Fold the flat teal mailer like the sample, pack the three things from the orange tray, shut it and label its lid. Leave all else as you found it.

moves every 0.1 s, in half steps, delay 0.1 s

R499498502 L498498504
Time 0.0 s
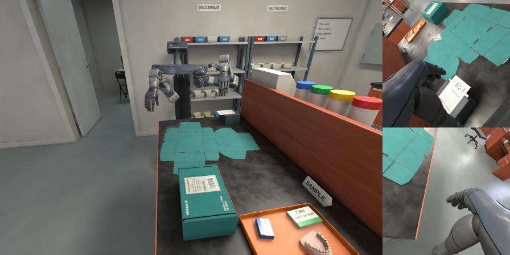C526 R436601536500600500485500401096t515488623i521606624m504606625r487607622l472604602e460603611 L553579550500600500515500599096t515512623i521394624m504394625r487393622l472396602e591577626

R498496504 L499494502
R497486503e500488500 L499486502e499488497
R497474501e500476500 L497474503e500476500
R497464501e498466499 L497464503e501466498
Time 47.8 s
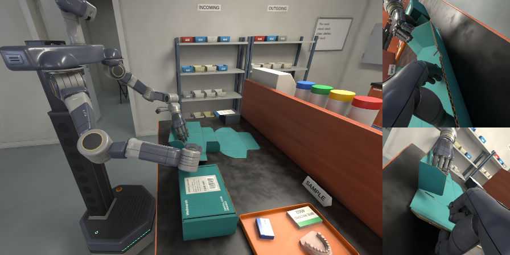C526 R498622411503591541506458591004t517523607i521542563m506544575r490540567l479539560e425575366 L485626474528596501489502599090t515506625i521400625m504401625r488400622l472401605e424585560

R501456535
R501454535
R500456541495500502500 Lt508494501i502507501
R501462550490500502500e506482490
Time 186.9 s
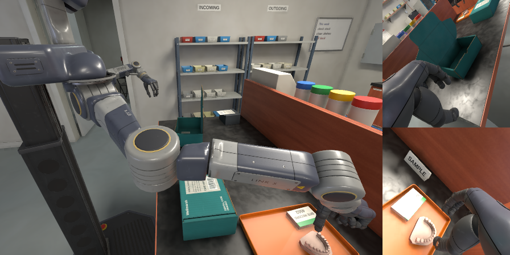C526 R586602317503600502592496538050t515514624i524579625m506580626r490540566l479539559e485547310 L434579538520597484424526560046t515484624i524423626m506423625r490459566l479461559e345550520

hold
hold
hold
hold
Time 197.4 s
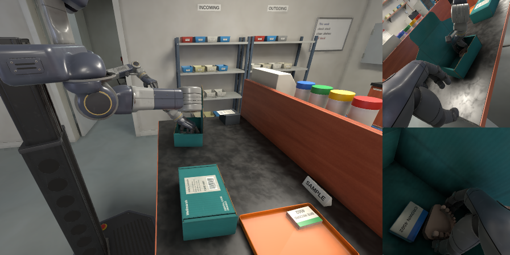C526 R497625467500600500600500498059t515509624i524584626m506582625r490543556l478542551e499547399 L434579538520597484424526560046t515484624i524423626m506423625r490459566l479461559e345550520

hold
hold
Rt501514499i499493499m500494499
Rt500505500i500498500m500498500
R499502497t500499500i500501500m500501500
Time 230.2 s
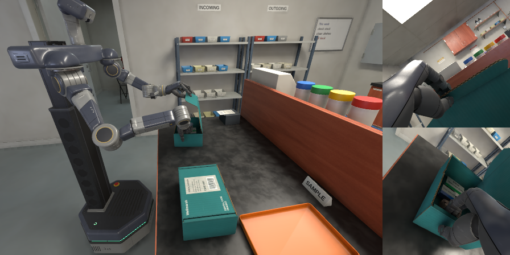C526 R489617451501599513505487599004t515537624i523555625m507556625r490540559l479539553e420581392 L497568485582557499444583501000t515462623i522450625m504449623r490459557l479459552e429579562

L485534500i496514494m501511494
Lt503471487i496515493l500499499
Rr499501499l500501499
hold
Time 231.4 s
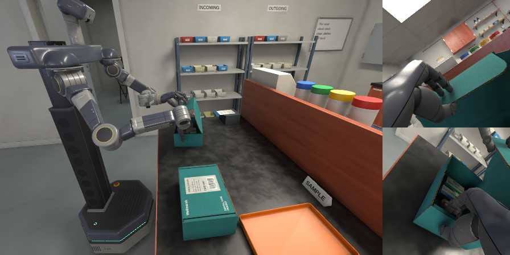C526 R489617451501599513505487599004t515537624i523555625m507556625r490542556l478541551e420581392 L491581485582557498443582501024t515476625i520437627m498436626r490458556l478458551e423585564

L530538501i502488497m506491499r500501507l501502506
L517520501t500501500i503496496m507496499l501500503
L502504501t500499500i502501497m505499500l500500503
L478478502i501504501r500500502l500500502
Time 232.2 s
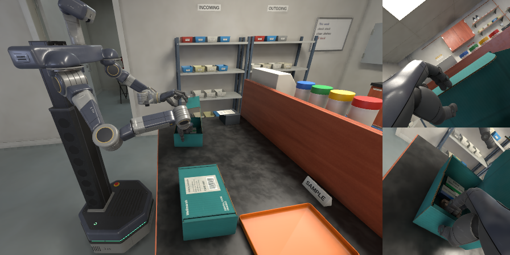C526 R489617451501599513505487599004t515537624i523555625m507556625r490542556l478541551e420581392 L489576485581559498441581501032t515476624i524430625m508429625r490460565l478460558e423585563

Lm498502500
hold
hold
hold
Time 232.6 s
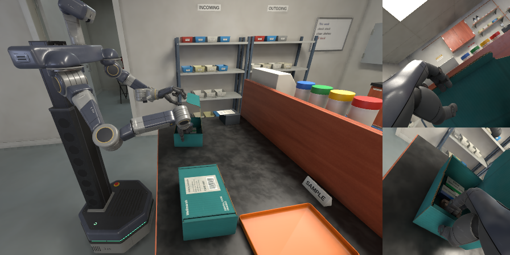C526 R489617451501599513505487599004t515537624i523555625m507556625r490542556l478541551e420581392 L487573485581559498441581501030t515476624i524431625m506431625r490459566l479460559e424584563

Rt504522491i498488495m498488494r500501500 L464474503t500505501i500495501m500495500
Rt501508497i500496498m499496498 L433452509499500502500t500511501i500489501m500489500
Rt500499500i500501500m500501500r500499500 L440454536490502513500t500510500i500490500e489502515
R497494501t500498500i500502500m501502500r500499500 L464466567479502524500e468502545
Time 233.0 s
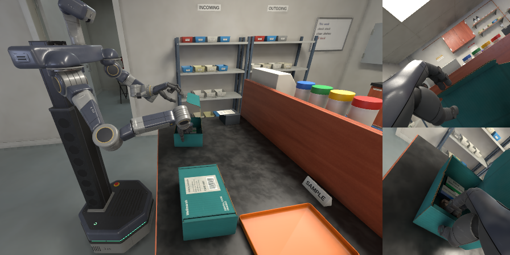C526 R489617451501599513505487599005t515536624i523556625m506556625r490543556l478541551e420581392 L478567486580560497439580500044t515483625i524423626m506423626r490459566l479460559e424585562

R497460501t500497500i499503500m501503500 L487482590472504532500e441506569
R498422499t500497500i500504500m501504500 L504496599468506535500e420508578
R498408490504512502500t500489500i500512500m500512500r500500503l500500503 L515502599468508536500e415500575
R496414479508526506500t500482500i500517500m500519500r500499503l500499503 L523506592470512537500e423490566
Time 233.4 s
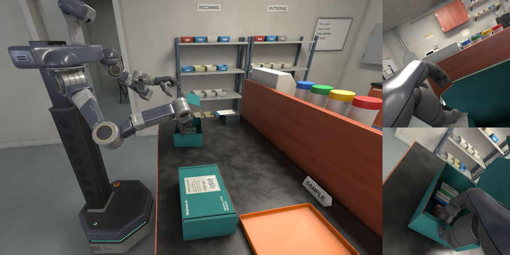C526 R489606451501599513507487599013t515532624i523560625m507561625r490541556l478541551e422579390 L477565506562575480422561488052t515486624i524420625m506420626r490459566l479460559e412586575

R492434466514538508500t500483500i500518500m499518500r500499507l501498506 L537510578470516537500e442480556
R493452460518546509500i501512500 L552514567468520535500e464472546
R493464458521548511500l500500503 L563516558467524534500
R493468458520548510500m500501500r500500502l500500502 L568518556467524534500
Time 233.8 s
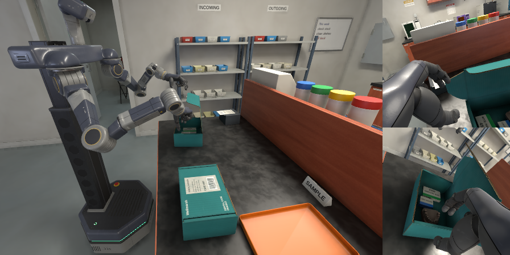C526 R488592444500597524537477590051t514514624i523579625m506580626r490540563l479539557e416579385 L486568522536582455407534488052t515486624i524420625m506420626r490459566l479460559e399582588

R493468460519548512500r500500502 L571520553467524532500
R494468461519548512500r500500502 L576520542471524529500
R498468462521548513500l501500501 L582520516479516519500
R504470465521546517500 L579520492489508511500e566474477
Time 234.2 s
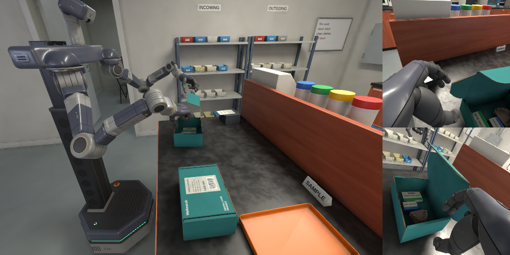C526 R487585436504592538569470566052t515513624i524580625m506581626r490540565l478539559e406585382 L502571531508574433401511500052t515486624i524420625m506420626r490459566l479460559e405575591

R513472469522544520500 L547514485
R520470472523542523500e499494493 L514506493
R524470478527540524500e506488492
R530472480526538526500
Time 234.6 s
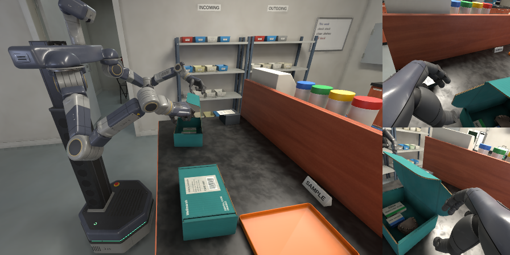C526 R491578430505585553591474534052t515513624i524580625m506581626r490540566l479539559e402586382 L511574530504572431400507502052t515486624i524420625m506420626r490459566l479460559e414571588

R537476483528538527500
R547478487526536526500
R563492500518526518500
R572502515511516511500
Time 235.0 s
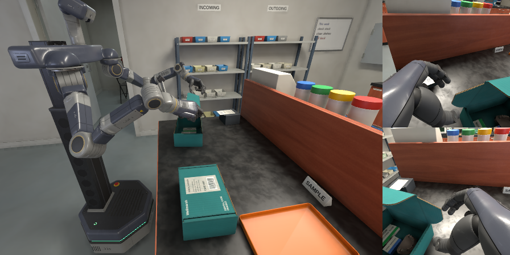C526 R501573427506574567599489503052t515513624i524580625m506581626r490540566l479539559e406583381 L511574530504572431400508502052t515486624i524420625m506420626r490459566l479460559e414571588

R546506515
hold
R497498501
hold
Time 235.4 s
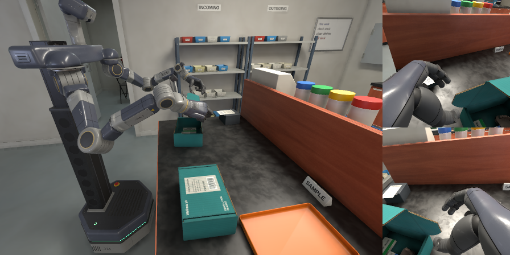C526 R509574429506572569600493499052t515513624i524580625m506581626r490540566l479539559e413580383 L511574530504572431400507502052t515486624i524420625m506420626r490459566l479460559e414571588

hold
hold
R502516516502500501500t500505501i500495500m500495500 L505516483499500502500t500494500i500505500m500505500
R507530531501502503500 L507530466
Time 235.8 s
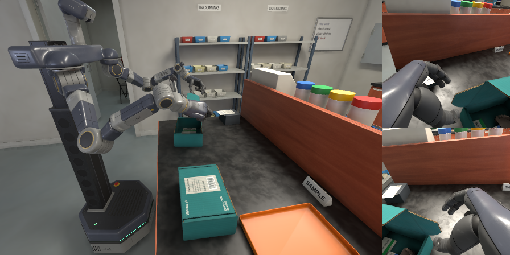C526 R509574429506572569600492499052t515514624i524580625m506581626r490540566l479539559e413580383 L511574529504572431400507502051t515486624i524420625m506420626r490459566l479460559e414571588

R510536534500502504500t500505500i500495500m500495500e506508511 L509536463501500503500i500505500m500505500
R508536534t500505500i500495500m500495500e506506511 L509534463500500504500t500496500i500505500m500505500
R507536535499500502500t500505500i500495500m500495500 L509536463t500497500i500505500m500505500
R508532534499500502500i500495500m500494500 L506532464499500502500t500497500i500505500m500505500
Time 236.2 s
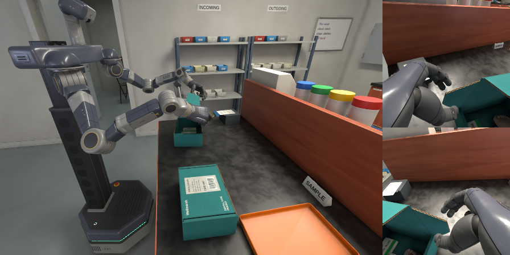C526 R512583437505572569600495498038t515520625i524573626m506573626r490540566l479539559e414582386 L513582521502572431400504502038t515480624i524427625m506427626r490459566l479460559e416574584

R504518521t500504500i500495500m500494500 L504518480t500497500i500505500m500505500
Rt500505500i500495500m500494500 L500506494t499497500i500505500m500505500
Rt500505500i500494500m500494500 Lt499496500i500505500m500506500
R496498500t500505500i500494500m500494500 Lt500496500i500505500m500506500
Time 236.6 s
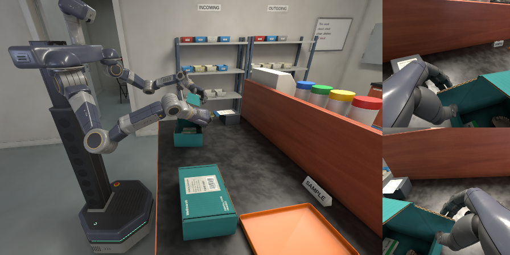C526 R513586441504572569600496498026t515525625i524567626m506566626r490540566l479539559e415583388 L514586517501572430400504502028t515476624i524433625m506433626r490459566l479460559e418575581

Rt500505500i500494500m500494500 Lt500496500i500505500m500506500
Rt500505500i500494500m500494500 L497498501t500496500i500505500m500506500
Rt500506500i500494500m500494500 Lt500496500i500505500m500506500
Rt500506500i500494500m500494500 Lt500496500i500505500m500506500
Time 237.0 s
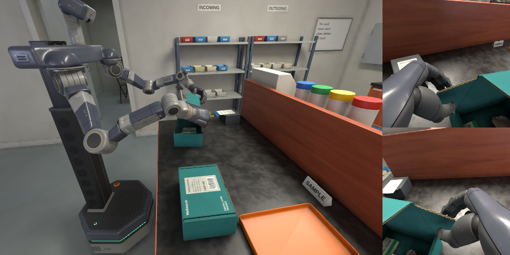C526 R513586441505572569600496498013t515531625i524559626m506559626r490540566l479539559e414584388 L514586517501572430400504502017t515472624i524439626m506441626r490459566l479460559e418575581

Rt500506500i500494500m500494500 Lt500496500i500506500m500506500
Rt500506500i500494500m500494500 Lt500495500i500506500m500506499
Rt500506499m500496499 Lt500495500i500506500
R496498500499502502500t500504499i499498499 L496498498500498500500t500495500m500501499
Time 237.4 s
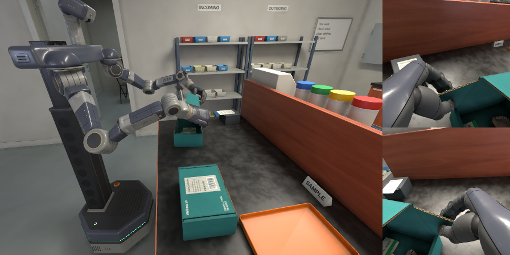C526 R513586441505572569600496498001t515537625i524553626m507553627r490540566l479539559e414584388 L514586517501572430400504502005t515467624i524446626m506448626r490459566l479460559e418575581

R488500502501514503500t501509497i499496498m499495497r500500499l500500499 L487500499500488500500t500495500
R479502504502526501500t501514495i498494497m499492496r500500497l500500497 L477502497500474500500t500497499i499502499m500502499
R472502506501530498500t502515494i498494497m499492495 L472502495500470500500t501493498i499505498m499506498r500500498l500500499e472516510
R471502507501530498500r500500497 L471502492498470499500t501488495i498507497m499509496r500500497l500500497
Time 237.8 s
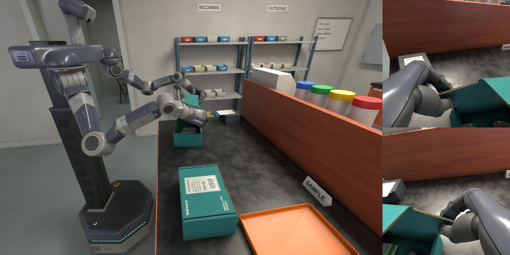C526 R510587441513572568599497485000t514538625i524551625m506553626r490540564l479539557e411586388 L512587517510572431401504489000t515464624i523449626m506447625r490459566l479460559e414578582

R473502513503532499500i499495498m499491495r500500497l501501498 L472502489498470499500t502487495
R474504515503532499500l501501498 L474504485498470499500i498506498m500509496r500500497l501500498
R473504519503530499500r500500497l501501498 L472504480498470499500t503487496r500500497l501499498
R472504525503528499500l500500498e484522528 L471506475498470499500i499506498l501499498
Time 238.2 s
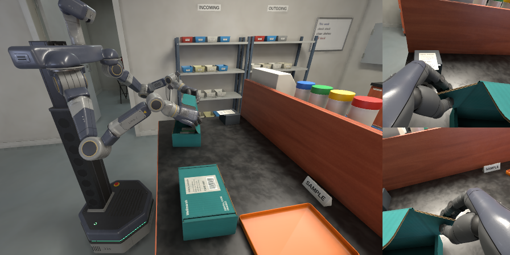C526 R506587442531571564592495461000t513539624i524551625m506554626r490540561l479540555e404594393 L507587516527571435406505466000t513462623i523450625m507448625r490460562l479460556e408583581

R477504529502528501500r500501497l500500498 L475504472498470499500t504488496m498510495r500500497l500500498
R480504533502528501500 L478504469497470501500l500500498e506524464
R484504533502530501500t503513496i498492497r500501498l500501498 L483504467497470501500e517516464
R489504532502530501500m500493497r500501498 L486504466497472501500m499506497r500499498l500499498
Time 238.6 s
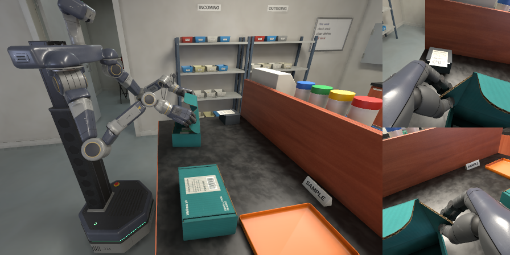C526 R502587445545570556580496440000t515539624i524554626m506551625r490541558l479540553e401599399 L503587513543570443418504443000t515463624i524448626m506451625r490460559l479460553e407590574

R491504533502528501500 L488504467499472502500
R491504533502528501500m500495498r499501499l500501499 L488504465499472502500
R492506536502528501500 L490506461497472501500i497511496m500504498r500499498l500499499
R493506538502526501500 L491506459498472499500
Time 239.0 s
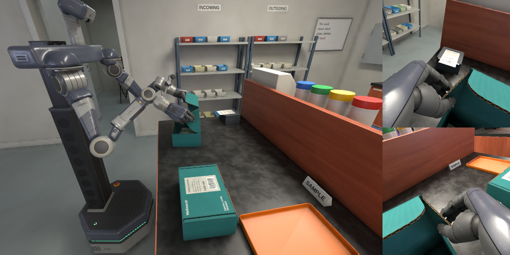C526 R500587449558569543563496422000t517538625i524556626m506551625r490542556l478542551e404600406 L502587509556569454434504425000t517464624i525446627m506451625r490459557l478459552e411593566

R494508541502526501500t498514495r500501500 L492508458498474499500
R495508539502524501500 L493508458498478499500t497487496r499499499e536490459
R498508532502510501500 L495508465497490501500
R499506523502498501500 L495506474499502502500t498487495m499507496
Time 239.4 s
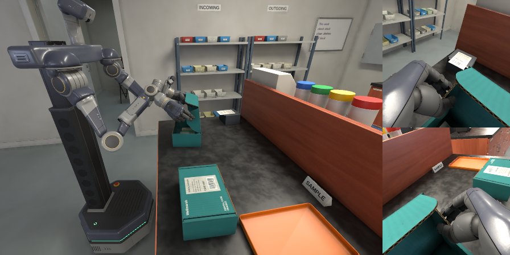C526 R500587453567568529543496410001t518539624i525558627m507553626r490543556l478542551e411598413 L501587505566568468454504412001t519462624i525443627m506449625r490458556l478458551e419592557

Rt496512495m499493496
hold
R496506520 L496506479
R483514519501490498500 L482512480499510497500
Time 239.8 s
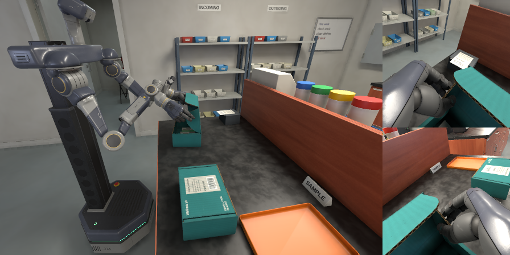C526 R500588453568568528541496409001t518539624i525558627m506552626r490543556l478542551e412598414 L501588505567568469455504411001t519462623i525443628m506449625r490457556l478458551e420591556

R469522517500488494500e457522493 L467520480499508493500t497489496
R465528516500488489500 L462526482499510491500
R468532515500488489500t495511496m500493497 L466532484499512491500
R472536515500488489500 L471536486500512489500e443526511
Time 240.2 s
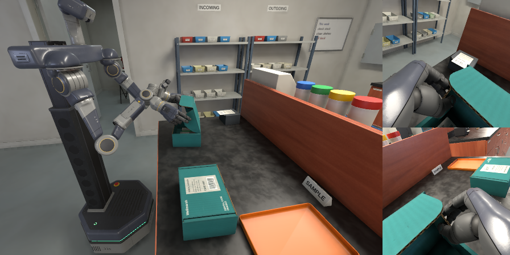C526 R494591453572562529543493410002t517539624i525559627m506553626r490543556l478542551e404602413 L495591505571563468455507411002t519461623i526441628m505449625r490457556l478458551e413596556

R476540512499488491500 L475540487502512490500e441524512
R480540511499486491500 L479540489501514492500e439524512
R484540508499486491500 L482540491501514492500e437520511
R485542509497486492500 L484540491503516493500e441514512
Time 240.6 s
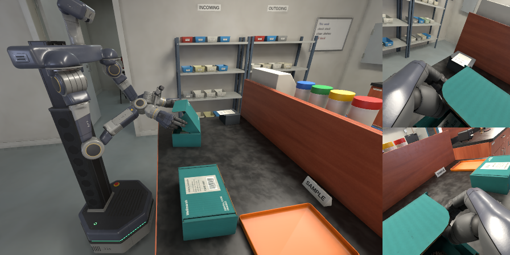C526 R489597453577555532546488412003t515539624i526559627m507554626r490543556l478542551e385608417 L490596505576555466452513413002t518462623i526441628m505449625r490457556l478458551e400602559

R489538511497486492500 L486540492502516494500e450508516
R494528510 L491528490501512498500
Rt499512496i496484495
hold
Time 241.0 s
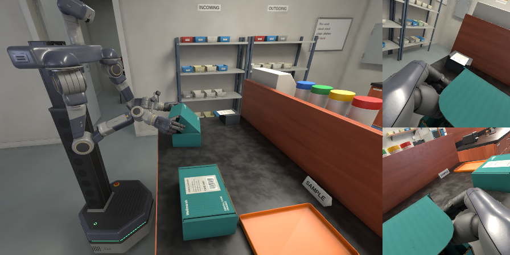C526 R487601452579551535548483414004t514538624i526559627m507554627r490543556l478542551e366610431 L488601506578551463449516416002t518462624i526441628m505449625r490457556l478458551e390604561

L499510487t500488496i495518494m500507497
hold
Rt500508498i497490497m499495498
Rt500502499i499498499m500499499
Rt500499500i500501500m500501500
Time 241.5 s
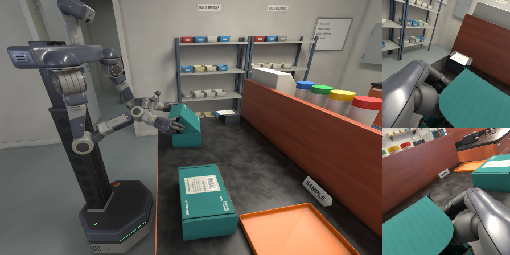C526 R487601452579551535548483414004t514538624i525559628m507554627r490543556l478542551e366610431 L488601506578551463449516416002t518463624i527441628m506449625r490457556l478458551e390604561

Rt500498500i500502500m500503500
R501506509499494502500t499497500i500502500m500503500 L498508488501506503500
Rt499495500i499503499m500506500r500500501l500500501
Rt499485499i499508497m500514499r500499502l500498504
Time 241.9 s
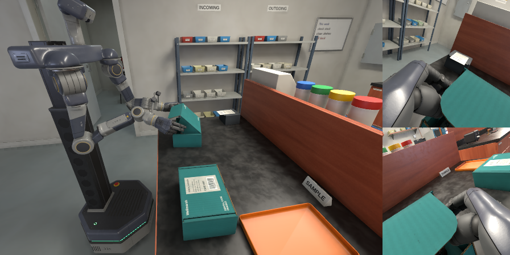C526 R487602453578551536550484415011t515535624i525565628m507557627r490543556l478542551e366610431 L488602506578551462448517416002t518463624i527442628m506449625r490457556l478458551e390604561

Rt500475499i498515497m499520499r500498506l500499503
Rt501472498i499517496m499518499r500499504l501498505 Li494518493
Rt501478498i499514497l500500503
Rt500489499i499506498m500504500r500498503l500500503
